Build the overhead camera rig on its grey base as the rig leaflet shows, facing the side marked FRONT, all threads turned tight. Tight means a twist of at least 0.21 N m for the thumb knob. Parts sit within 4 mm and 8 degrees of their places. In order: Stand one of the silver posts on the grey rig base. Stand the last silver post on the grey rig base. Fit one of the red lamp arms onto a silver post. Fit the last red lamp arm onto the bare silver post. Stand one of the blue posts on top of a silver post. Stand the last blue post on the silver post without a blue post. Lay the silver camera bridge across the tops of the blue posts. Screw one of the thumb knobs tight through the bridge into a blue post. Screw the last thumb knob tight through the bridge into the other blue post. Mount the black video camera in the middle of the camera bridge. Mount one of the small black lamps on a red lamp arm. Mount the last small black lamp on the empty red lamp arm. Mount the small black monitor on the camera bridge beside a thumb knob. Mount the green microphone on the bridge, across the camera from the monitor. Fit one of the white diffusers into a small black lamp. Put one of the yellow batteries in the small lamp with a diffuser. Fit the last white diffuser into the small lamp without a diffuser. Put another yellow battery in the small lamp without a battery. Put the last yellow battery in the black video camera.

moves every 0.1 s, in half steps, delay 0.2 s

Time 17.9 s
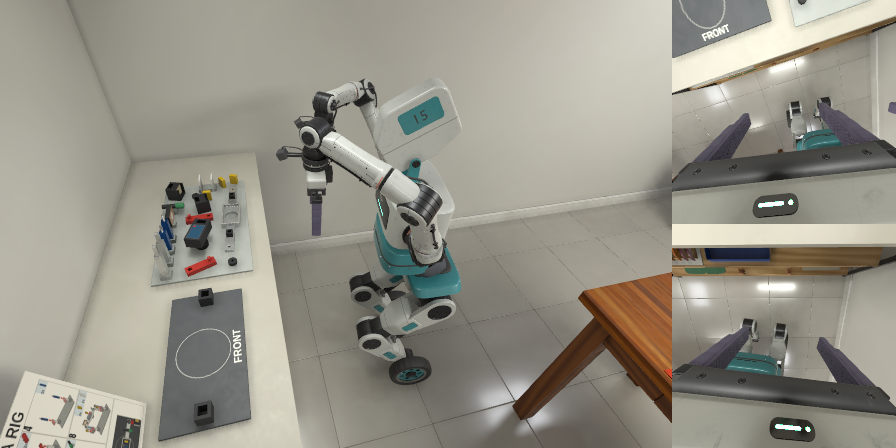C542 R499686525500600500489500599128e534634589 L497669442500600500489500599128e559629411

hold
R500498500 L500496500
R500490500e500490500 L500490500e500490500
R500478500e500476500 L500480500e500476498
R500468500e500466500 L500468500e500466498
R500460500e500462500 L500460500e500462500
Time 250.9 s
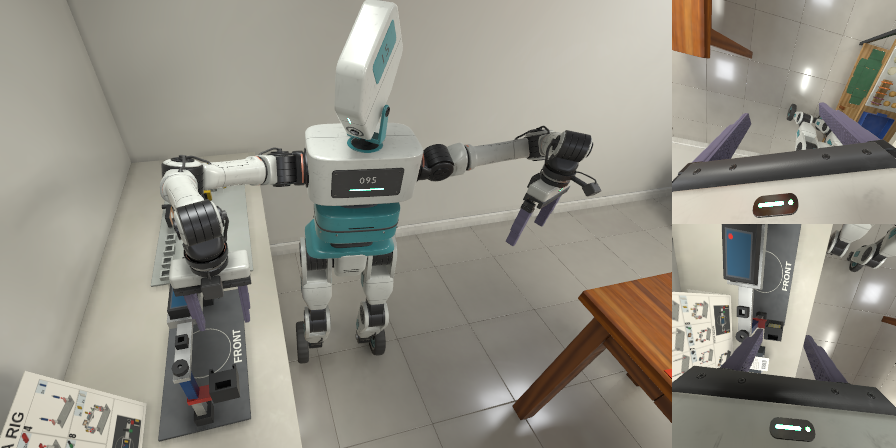C542 R456660350499600498596501527076e424618413 L642662427500600500420500440128e665629490

hold
R500500500
hold
B497500497
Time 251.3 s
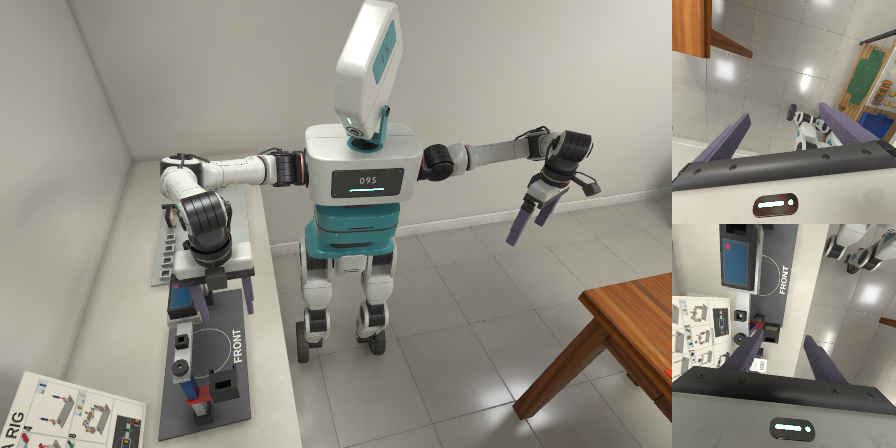C542 R457659353499600499596501527076e422617414 L642662427500600500420500440128e665629490

B488500488
B475501475
R497498506500500500500 L497498504 B462501462
B451502452
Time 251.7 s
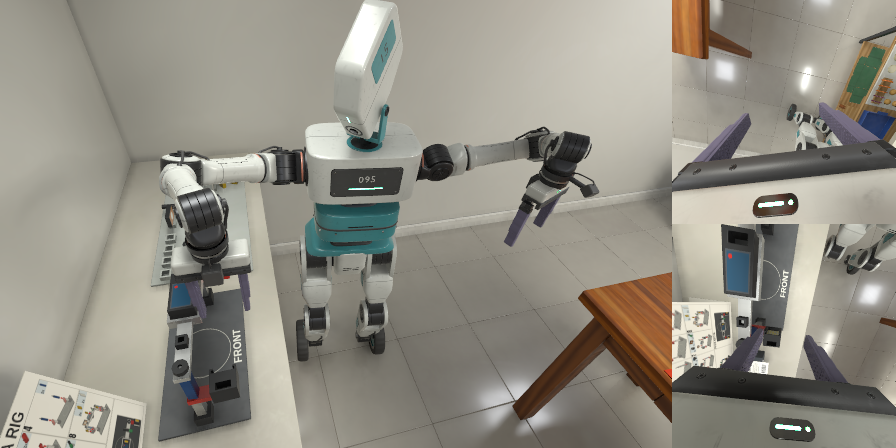C542 R453659357499600500597501524076e421617418 L640663427500600500418500442128e664629490

R498498504 B444503445
R499498503 B440503440
L500500500 B439503439
B441503441
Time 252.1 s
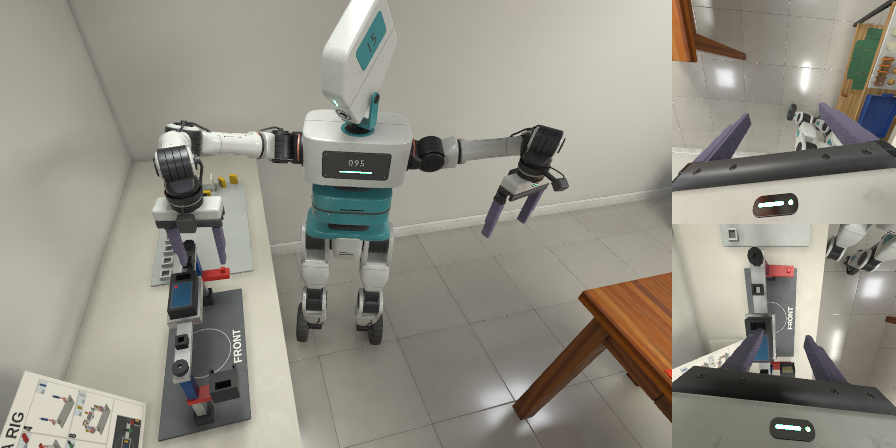C542 R432659393499600500600501509076e411617454 L627662433500600500410500455128e662628491

R500500500 B446503445
B454503453
B464502463
L503502497 B475501475
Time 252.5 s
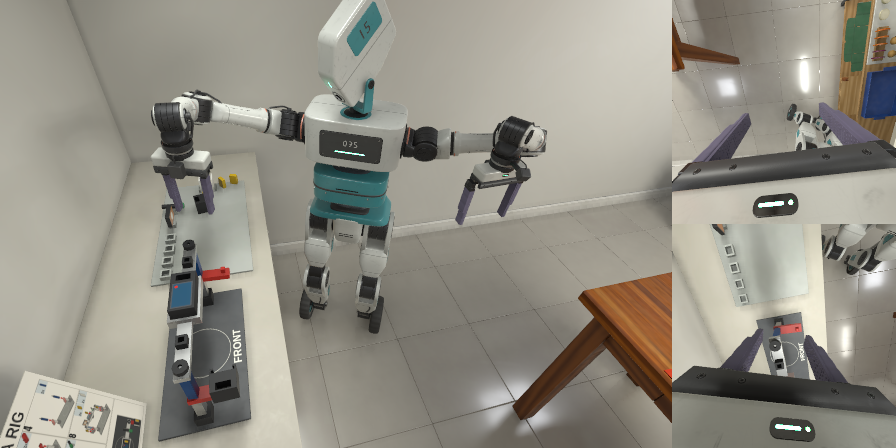C542 R414659438499600500600501491076e404618503 L614662442500600500404500472128e658628492

R502502494 B488500488
R502502494 L501500498
hold
hold
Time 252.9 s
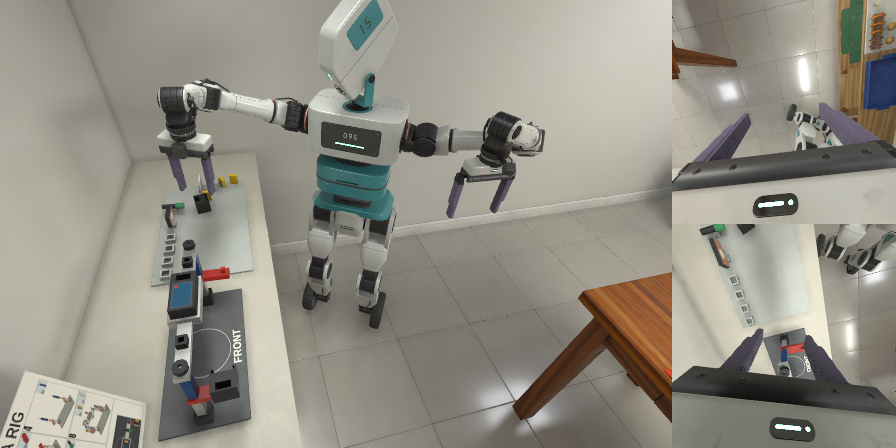C542 R411658455499600500599501485076e405618525 L610662446500600500402500478128e657628493

hold
hold
hold
hold
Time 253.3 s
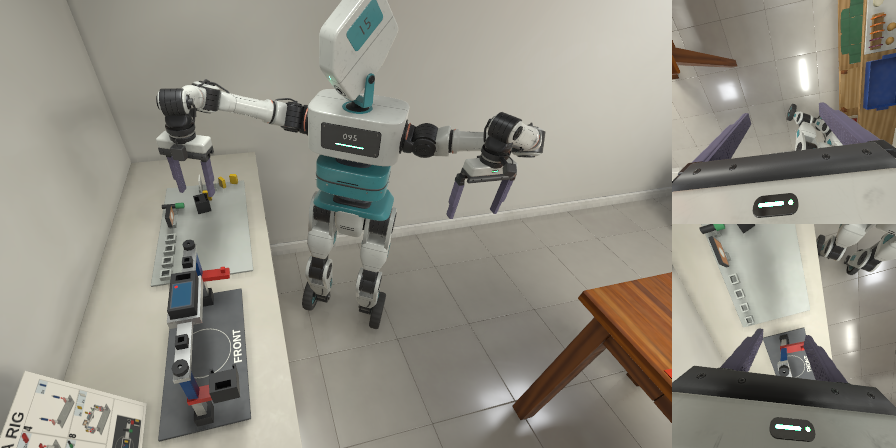C542 R411659454499600500599501485076e405617523 L610662445500600500402500478128e657629493

hold
R495506509500494500500
R491516521499484502500
R480530541499470502500
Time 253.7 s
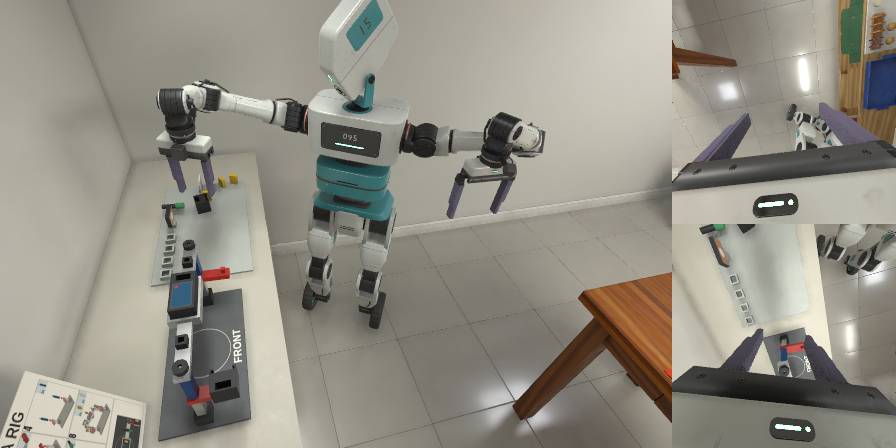C542 R411659454499600500599501486076e405617524 L610662445500600500402500478128e657629493

R471544561500454500500
R463558578501440498500
R457568591501430498500
R455570597501426498500
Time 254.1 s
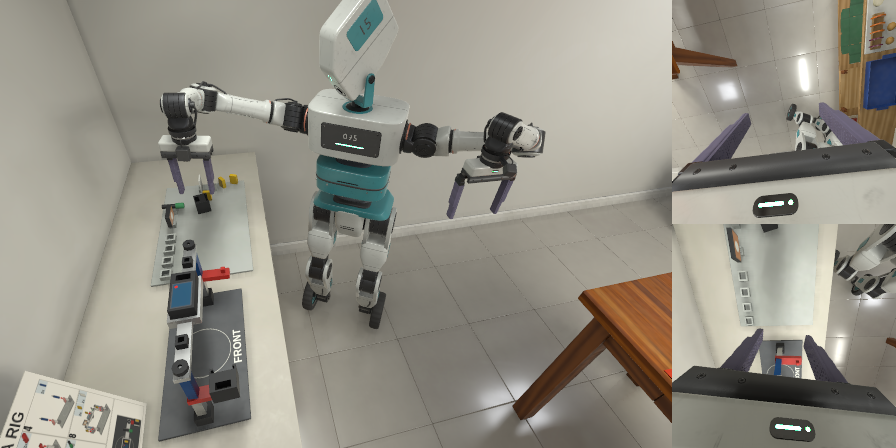C542 R406667465498600499599502514076e399623533 L610662445500600500402500478128e657629493

R455570597501426498500
R455570597503424500500
R455570597503424500500
R455572597503426500500
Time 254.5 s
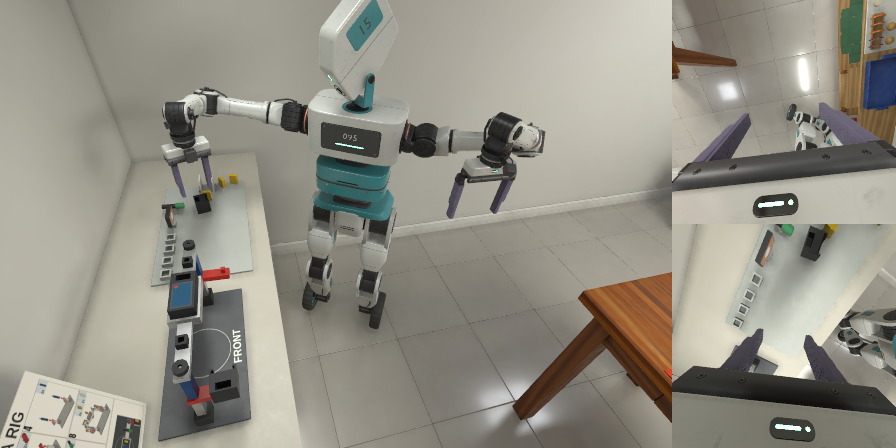C542 R396683486499600498576502565076e393636556 L610662445500600500402500478128e657629493

R454572599503424500500
R454570599502424501500e532552590
R453570596500426500500
R456570593501426498500
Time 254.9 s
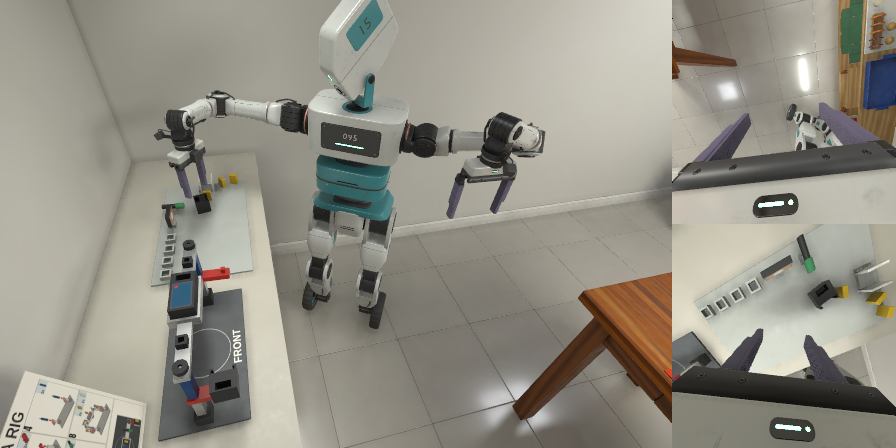C542 R385699508500600499527501596076e396648578 L610662445500600500402500478128e657629493

R457566594504428501500
R464554576502440501500
R472544560502454501500e526518534
R481536539502470501500
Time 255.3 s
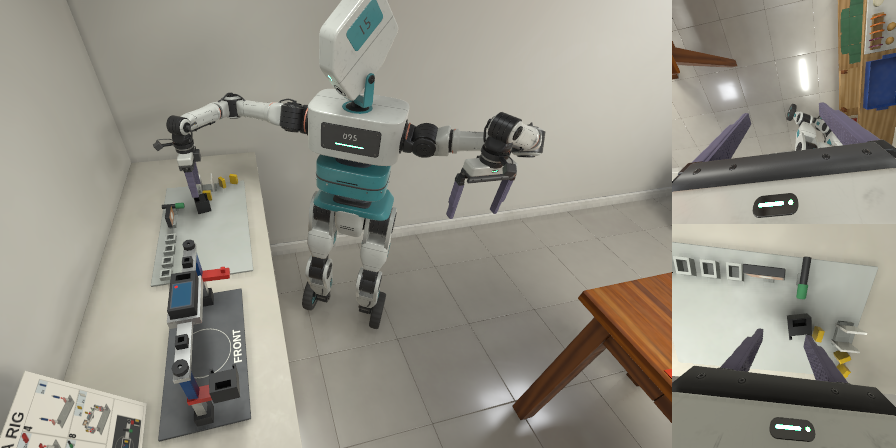C542 R376714529500600500474501596076e405656595 L610662445500600500402500478128e657629493

R491526518499484502500
R497518507
R499512502502498501500
R498508499
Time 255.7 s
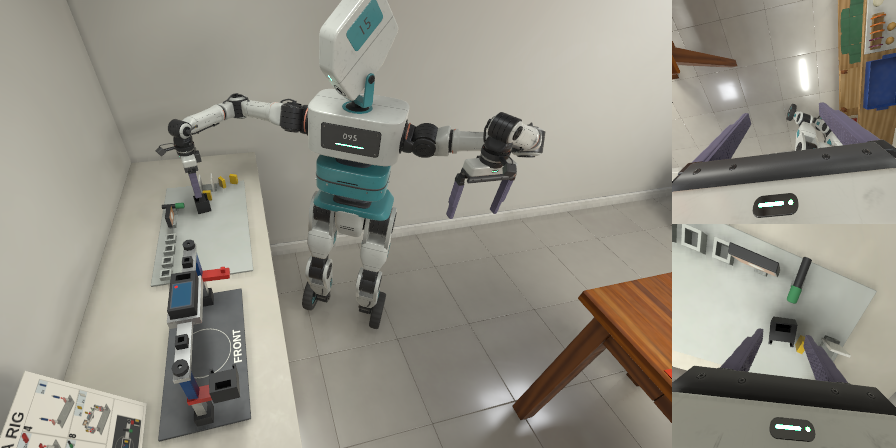C542 R372721536500600499455501589076e410659601 L610662445500600500402500478128e657629493

R500506500
hold
hold
R501500498
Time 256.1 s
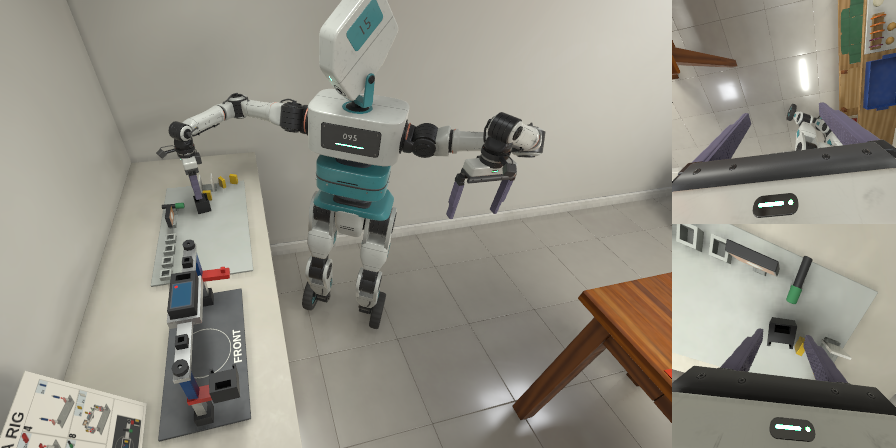C542 R372723536500600500455500589076e410659601 L610662445500600500402500478128e657629493

hold
hold
hold
R498520496
R499540492
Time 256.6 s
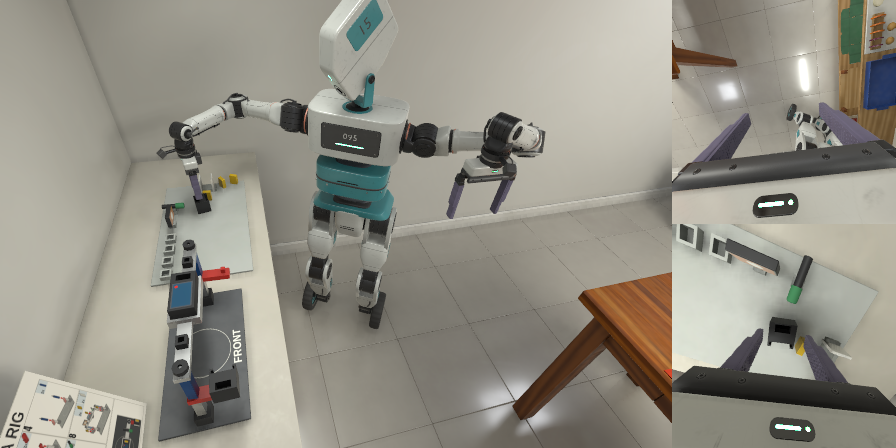C542 R372723536500600500455500589076e410659601 L610662445500600500402500478128e657629493

R498550493500502500500e495500493
R500550497e498506496
R500542500
R500532500
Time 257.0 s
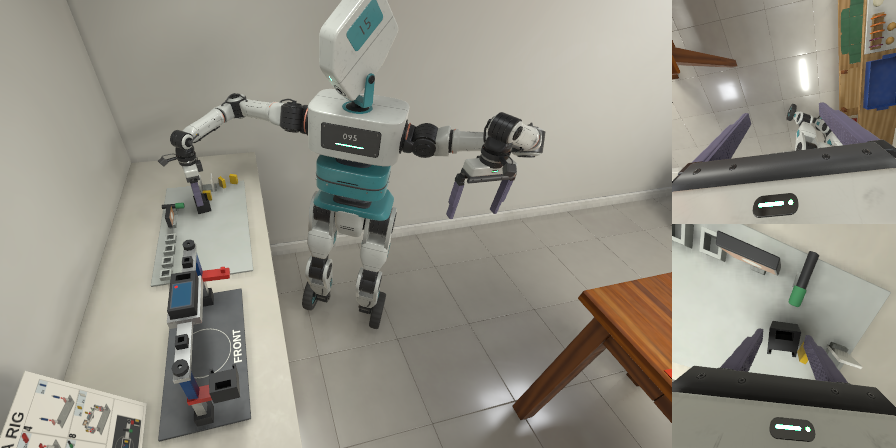C542 R372732535500600500455500589076e409658600 L610662445500600500402500478128e657629493

R500518500
hold
hold
R500498500500500500460
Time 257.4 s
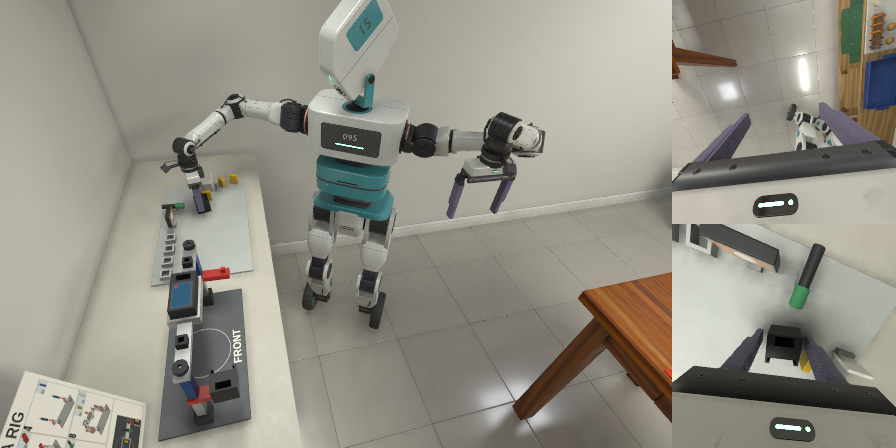C542 R372737534500600500455500589076e408658599 L610662445500600500402500478128e657629493

R500500500500500500460
R500500500500500500460
hold
R500500500500500500460
R500500500500500500490
R500500500500500500490
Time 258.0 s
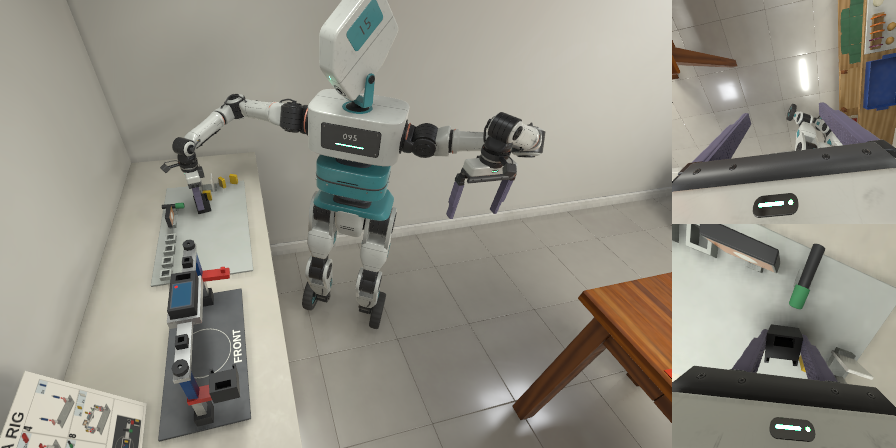C542 R372737535500600500455500589057e408658599 L610662445500600500402500478128e657629493

R500500500500500500490
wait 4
R500478500
R500452500
R500430500e502502501
R501414498e498504496
R505408491501504498500e493498492
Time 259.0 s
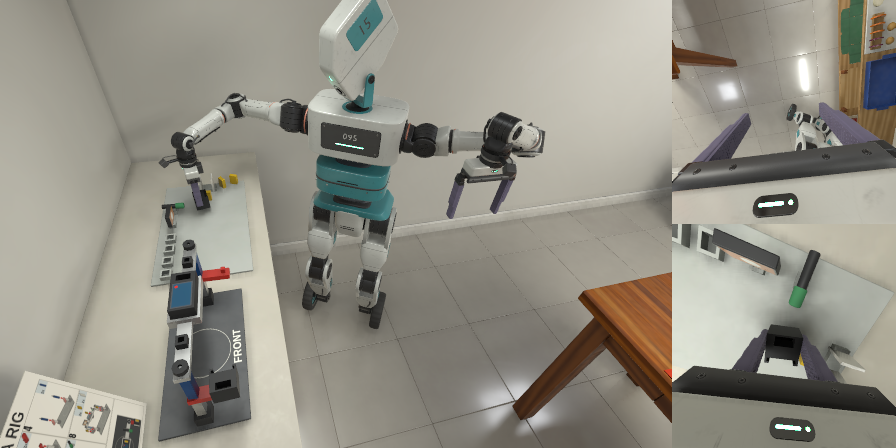C542 R372730535500600500455500589057e409658600 L610662445500600500402500478128e657629493

R512412482501510498500e484490479
R526424455501522498500e475488467
R541440427500536500500
R550460409500546500500
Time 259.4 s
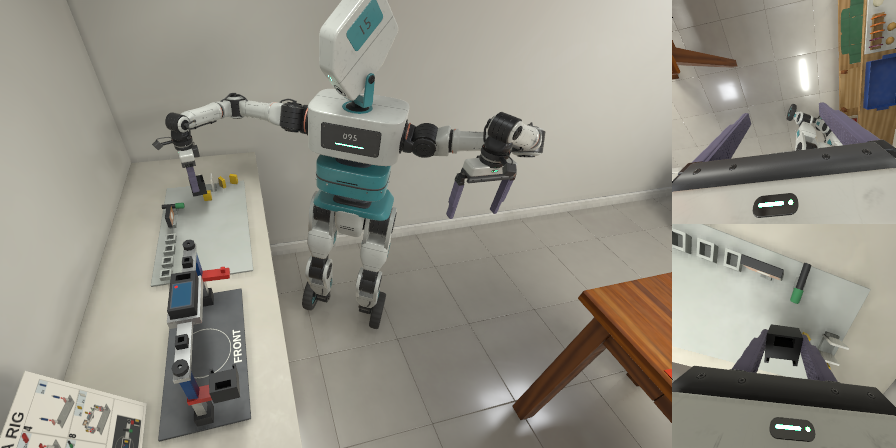C542 R374711531500600500461500592058e407658598 L610662445500600500402500478128e657628493

R559476398498552499500
R563482394498556499500
R563482394498556499500
R563482394498556499500
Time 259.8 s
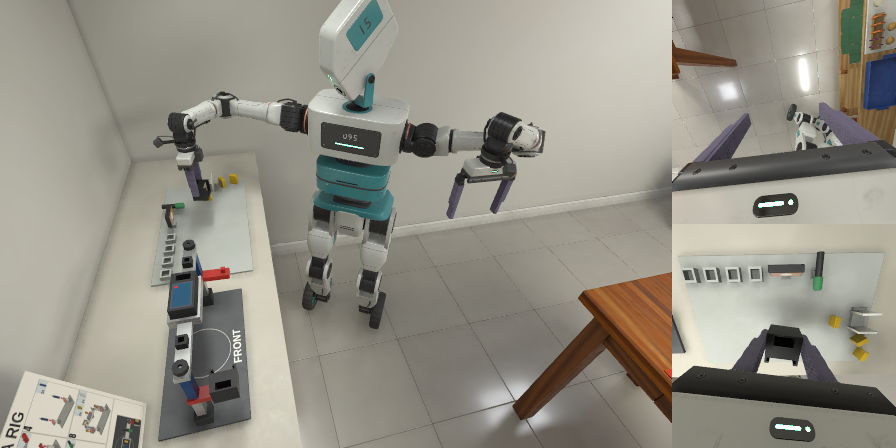C542 R386702511500600500496500600058e399652585 L610662445500600500402500478128e657628493

R561482393498556499500
R562480391497556500500
R561480393497556500500e500456395
R561480393497556500500
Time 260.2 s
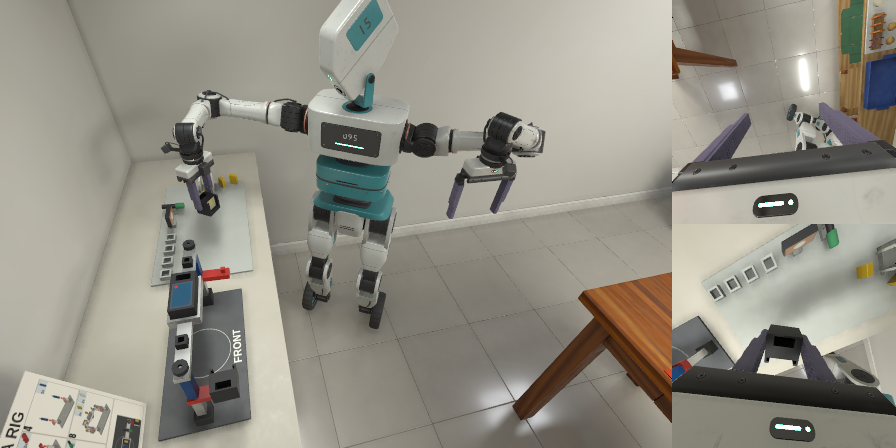C542 R400698487500600501538499592057e393642564 L610662445500600500402500478128e657628493

R561480393497556500500
R561482393497554500500
R561482393497554500500
R560482394497554500500
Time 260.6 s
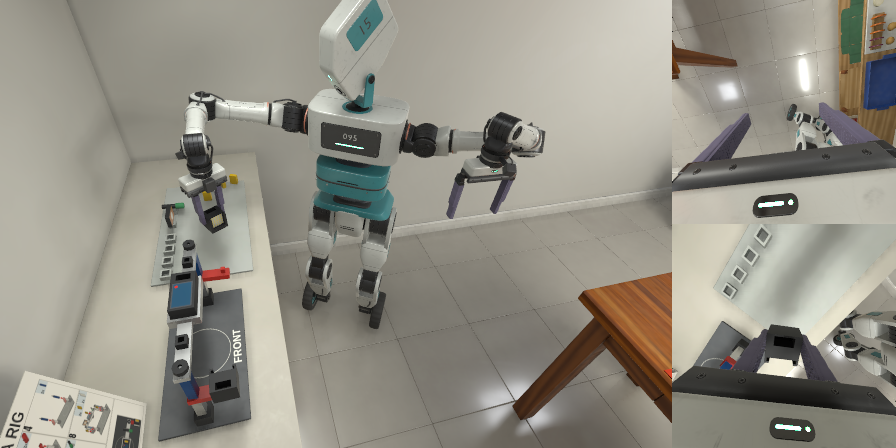C542 R414694463499600501573500568058e395633539 L610662445500600500402500478128e657628493

R555482400497552500500e555474403
R545484418497544500500
R535488438497532500500
R520502462497520500500
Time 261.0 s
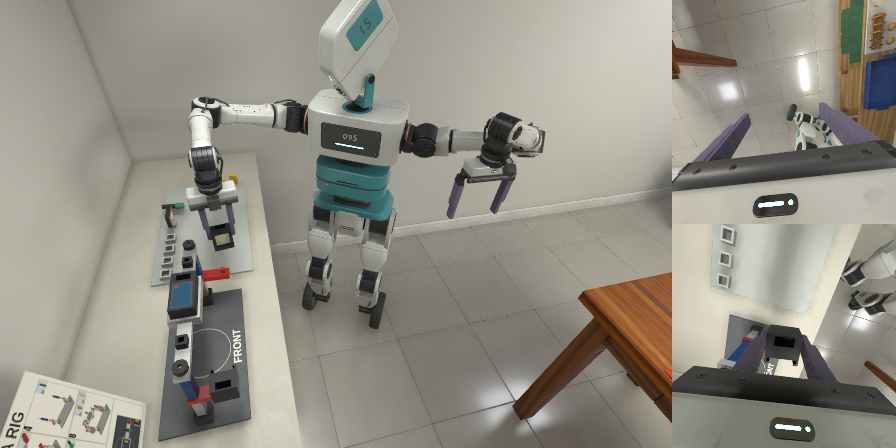C542 R427690441499600501594500535058e406627515 L610662445500600500402500478128e657628493

R508510481497510500500
R502512491500504500500
R500510497
R500508500500500500500
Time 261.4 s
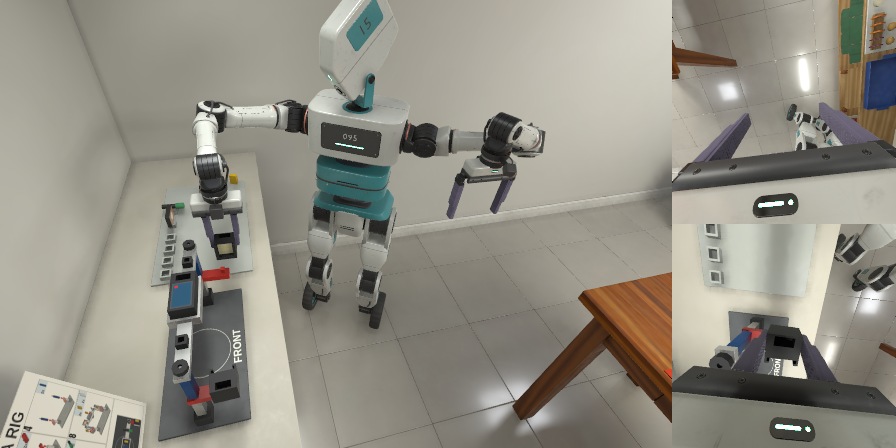C542 R431691434499600500598501522058e412626507 L610662445500600500402500478128e657629493

R499504502
R499502502
hold
hold
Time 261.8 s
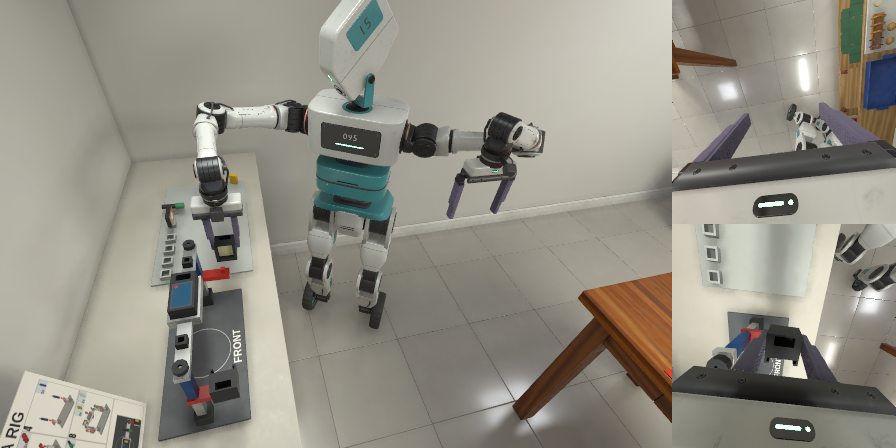C542 R431692433499600500598501521057e412627506 L610662445500600500402500478128e657629493

hold
R493506484
R485514470499500502500
R487518472
R489518481
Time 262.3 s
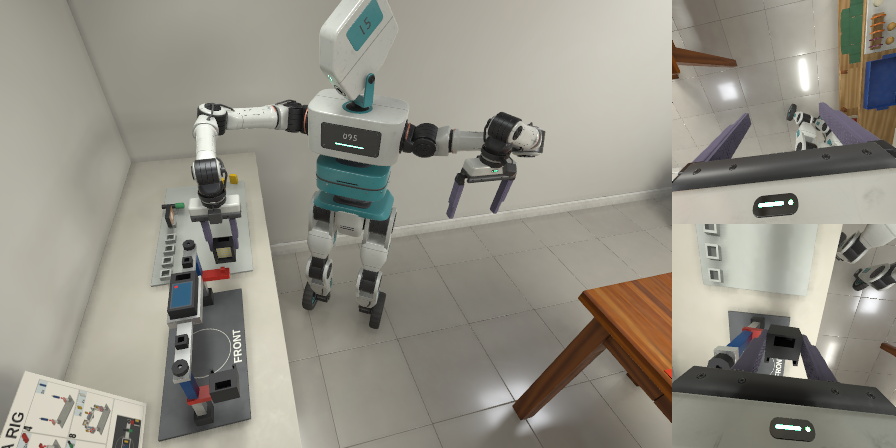C542 R430693431499600500598501521058e413628505 L610662446500600500402500478128e657629493

R495514491
R498514496
R498516499
R500516500
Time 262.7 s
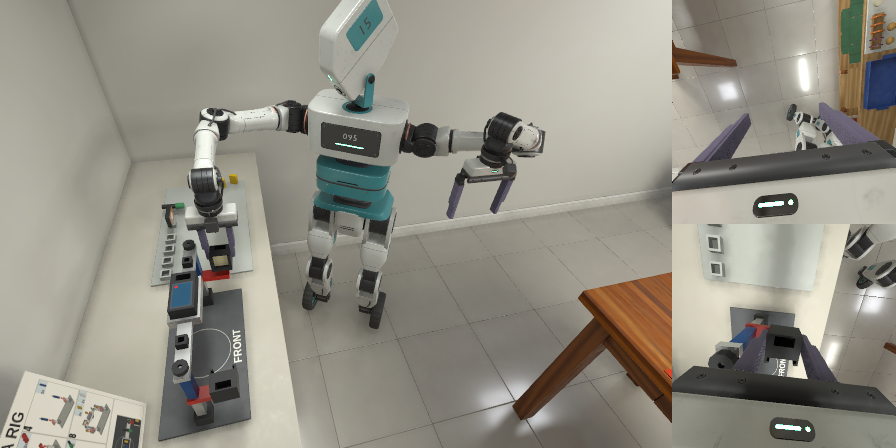C542 R428697428499600500598501521057e415630502 L610662445500600500402500478128e657629493

R500514500
R500512500
hold
hold
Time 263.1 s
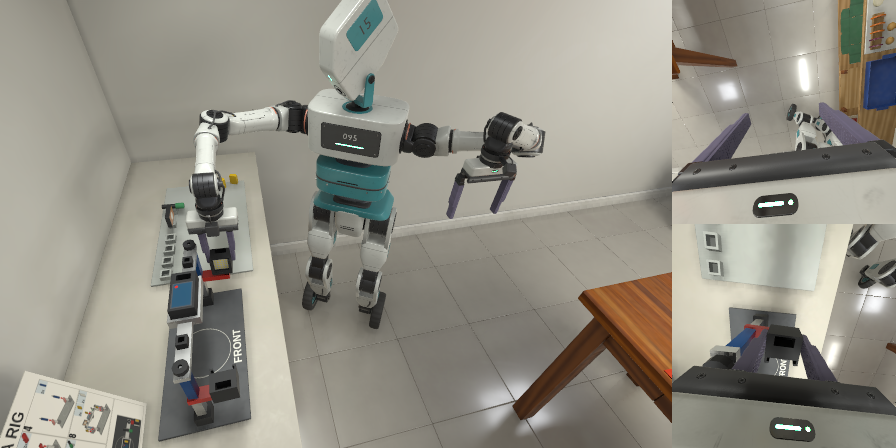C542 R428701427498600500598502521057e415631502 L610662445500600500402500478128e657629493

hold
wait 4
R502504501500496500500
R500510503500494500500
R499514504500494500500
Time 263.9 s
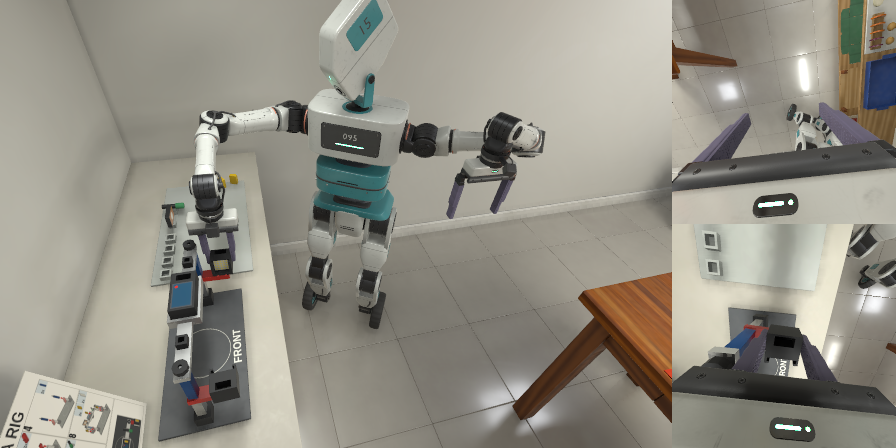C542 R428701427498600500598502522057e415632502 L610662445500600500402500478128e657629493

R499512504501494498500
R499508504
R500502503500498500500
hold
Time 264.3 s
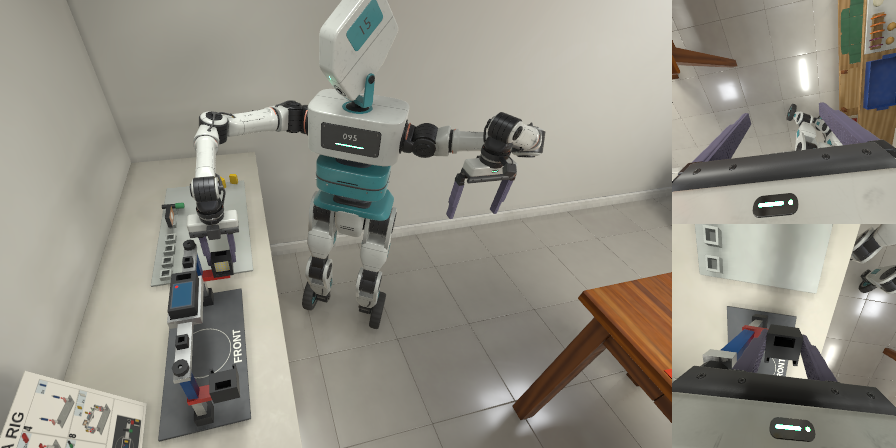C542 R427704428499600500597501526057e414633502 L610662445500600500402500478128e657629493

R500500500
R500500500500500500514
hold
hold
hold
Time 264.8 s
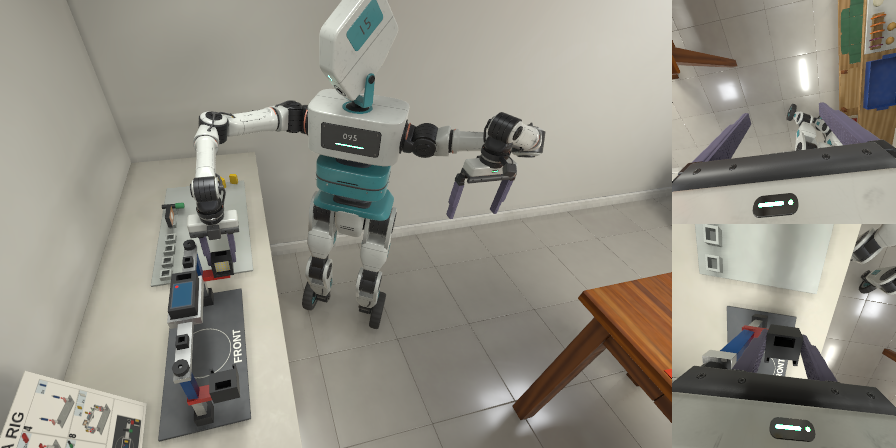C542 R427704428499600499596502527057e414633502 L610662445500600500402500478128e657629493

hold
hold
R500496500
R500478500
R500454500
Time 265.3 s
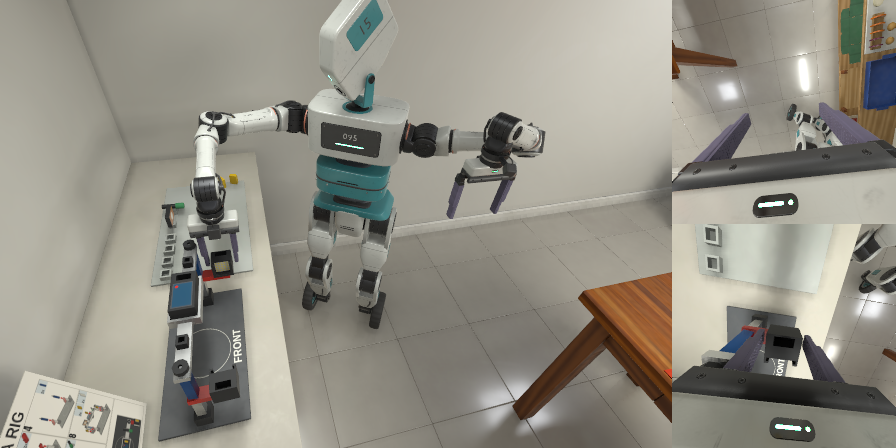C542 R427704428498600499596502527071e414633502 L610662445500600500402500478128e657629493

R500430500
R500412500
R499404502
R494408508500496500527
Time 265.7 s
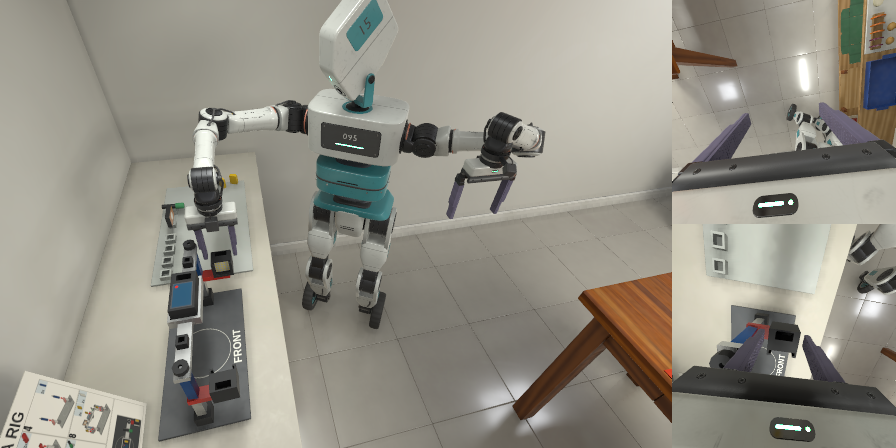C542 R427694428498600499596502526071e415629503 L610662445500600500402500478128e657629493

R478430524502486501500
R462456541502476501500
R441496560501466498500e452500559
R426528576501458498500e439514579
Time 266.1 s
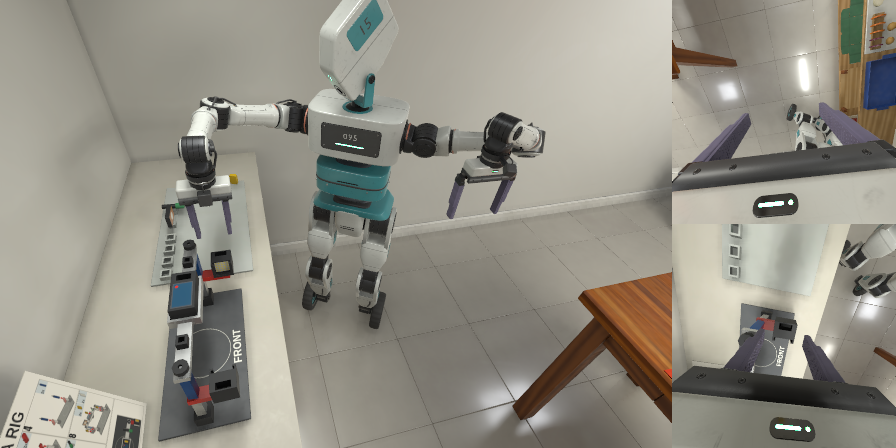C542 R425675431498600499595502531071e416622505 L610662445500600500402500478128e657629493

R422544584501454498500
R421546585501452498500
R418548585502452501500
R420548587502452501500
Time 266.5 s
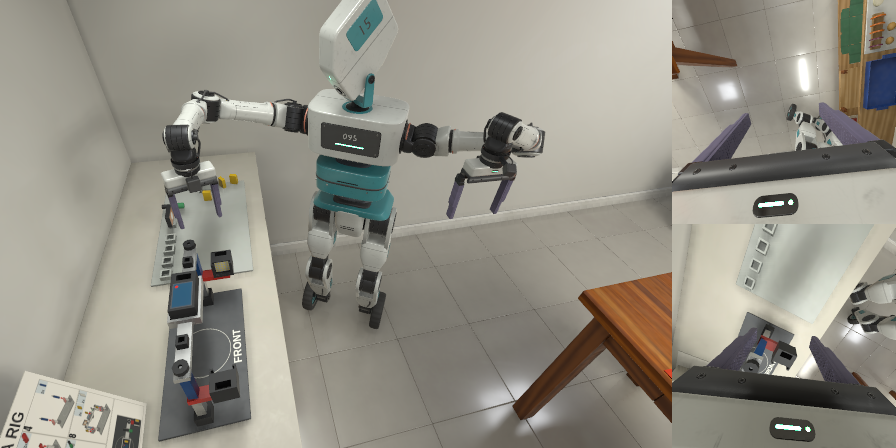C542 R410679446499600499581501559098e404624521 L610662445500600500402500478128e657629493

R421548585503452500500
R419548584503452500500
R418548585503450500500
R420548587501450498500
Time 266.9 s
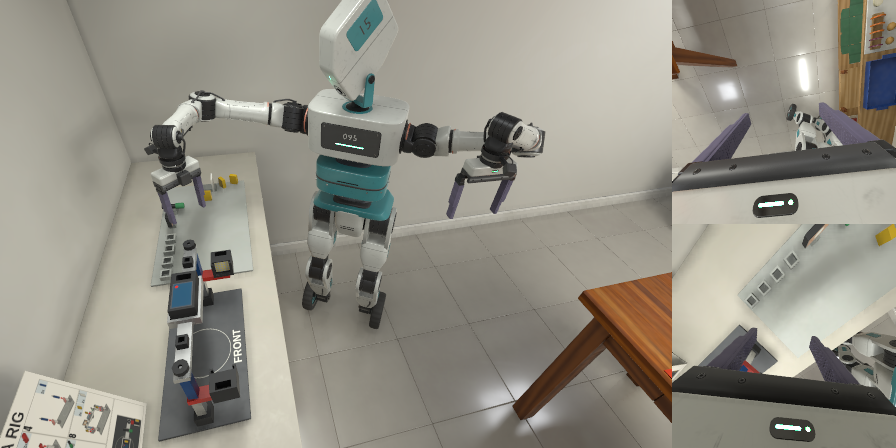C542 R392689465499600499554501584098e395633541 L610662445500600500402500478128e657629493

R420546587500452500500
R418546585502452501500
R421548585502452501500
R423546582502452501500
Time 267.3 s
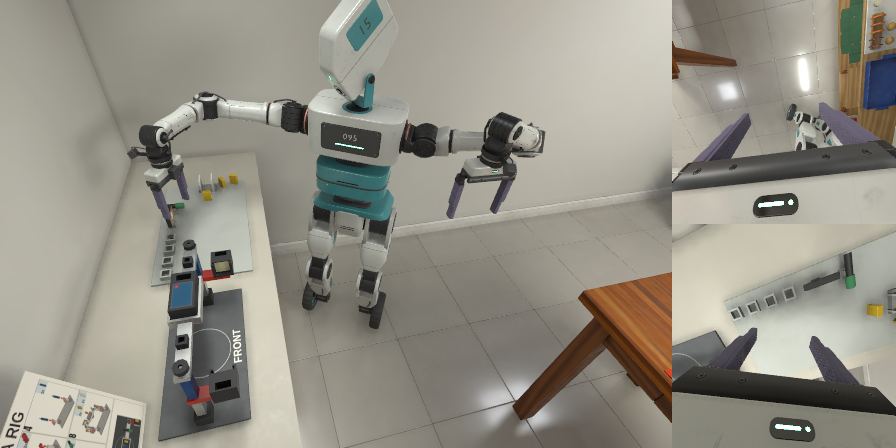C542 R374700485500600499519501598098e393641558 L610662445500600500402500478128e657629493

R433538570502460501500
R449532554502468501500
R468526533500480503500
R485522516500490503500
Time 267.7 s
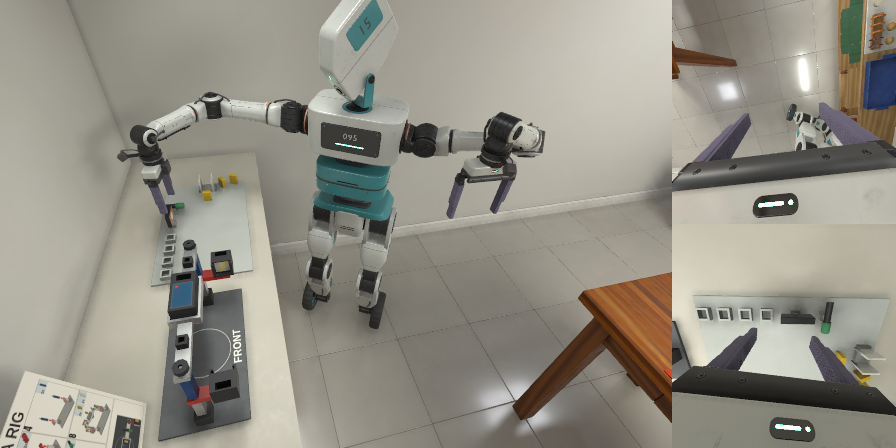C542 R357710502501600500485501599098e394645568 L610662446500600500402500478128e657629493

R493518505
R497512500
R500508500
hold
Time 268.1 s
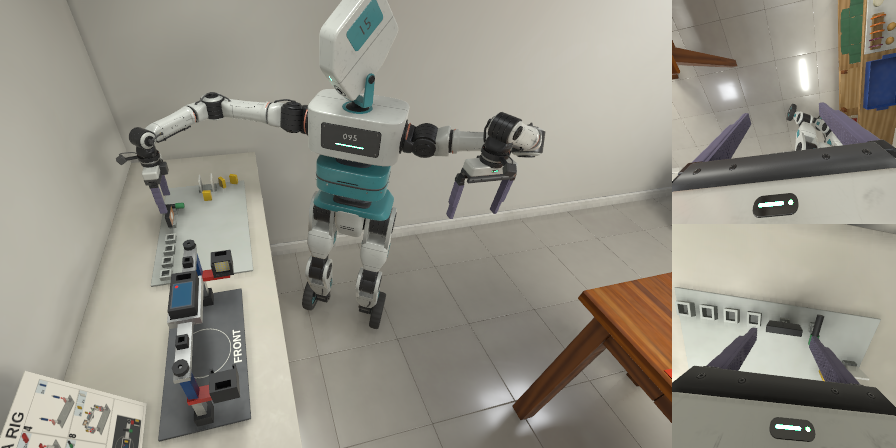C542 R353715507500600500474500597098e394646570 L610662445500600500402500478128e657629493

R500502500
R500502500
hold
hold
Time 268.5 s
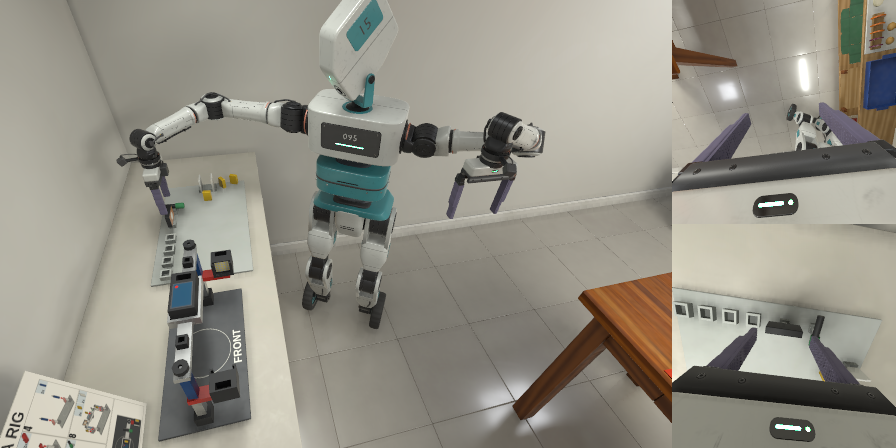C542 R353716507500600500475500597098e394646570 L610662445500600500402500478128e657629493

hold
R500518500
R500538500500500497500
R498548499
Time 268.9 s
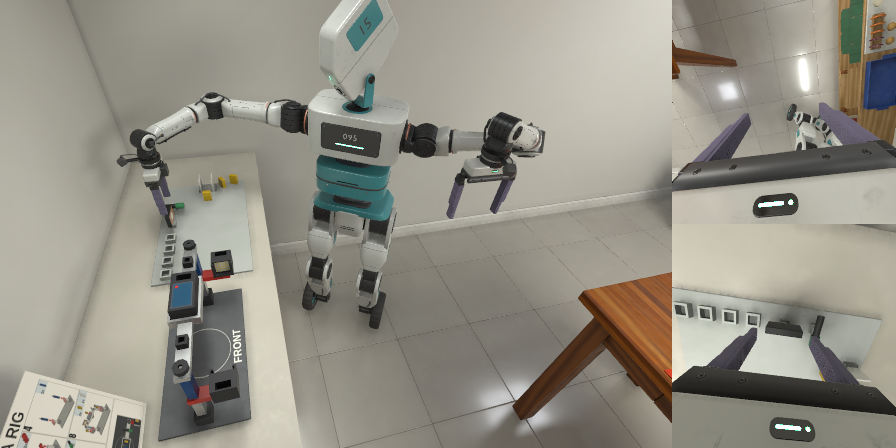C542 R353717507500600500475500597098e394646570 L610662445500600500402500478128e657629493

R498548499500500500500
R500540500
R500528500
R500516500
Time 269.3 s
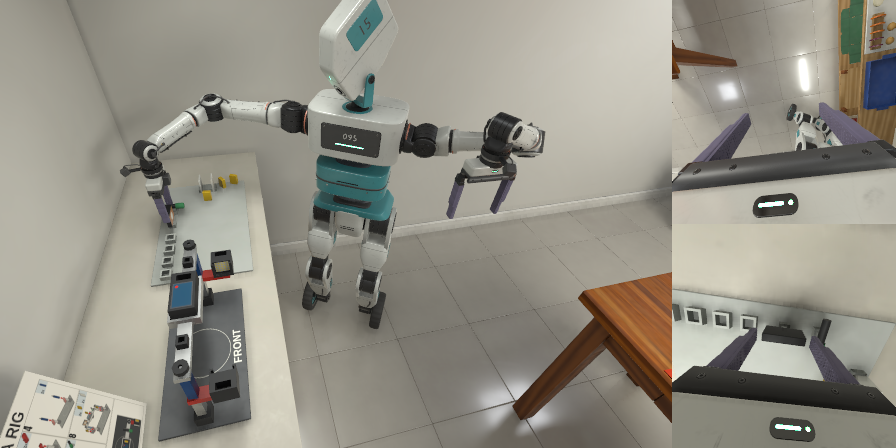C542 R353727507501600500475500597098e394646568 L610662445500600500402500478128e657629493

hold
hold
R500498500500500500460
R500498500500500500460
R500500500500500500460
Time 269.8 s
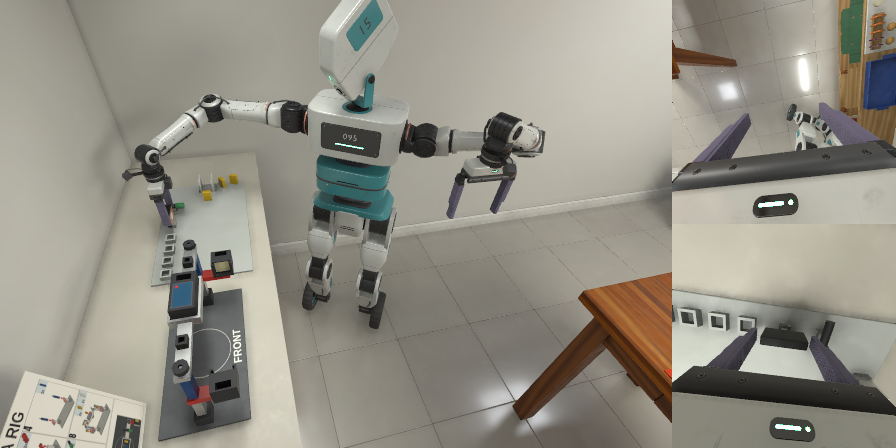C542 R353730507501600500475500597098e394647568 L610662445500600500402500478128e657629493

hold
R499500502500500500460
R499500502500500500490
R500500500500500500490
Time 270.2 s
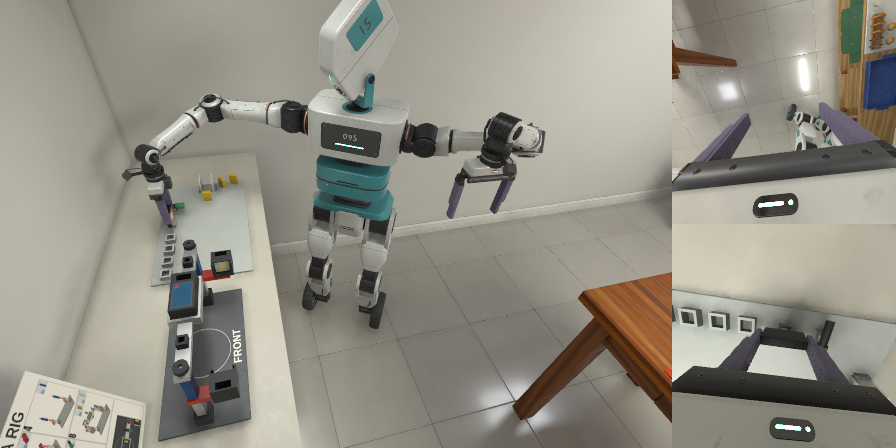C542 R353730507501600500475500597079e394647568 L610662445500600500402500478128e657629493

R500500500500500500490
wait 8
R498480499
R498456499
R501432498
R504414495
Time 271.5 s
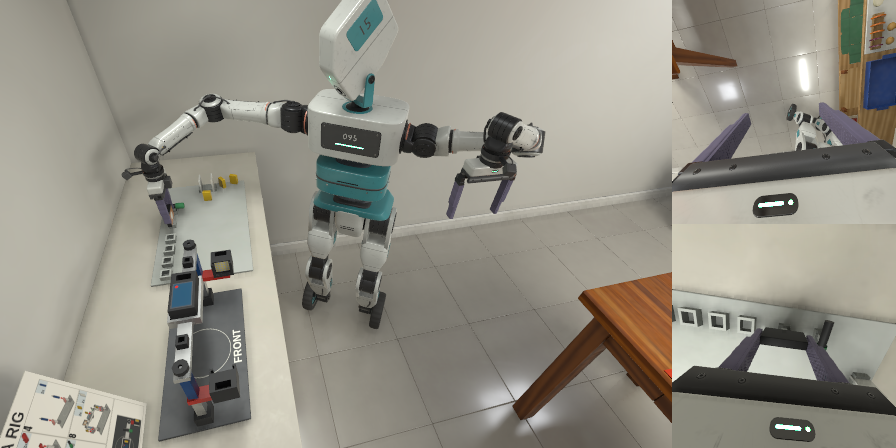C542 R352729507501600500475500597079e394647568 L610662445500600500402500478128e657629493

R509408492500502500500
R515410484501506498500
R530408470501512498500
R541404456500516500500
